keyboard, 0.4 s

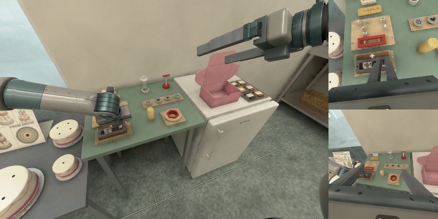R 154 143 393, -59 50 63, 81 36 47, 128. L -227 493 446, -18 85 49, 94 -1 35, 14. Base. Camera 575, 0 67 74, 100 0 0

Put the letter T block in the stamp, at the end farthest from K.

L> f13 w1 x2
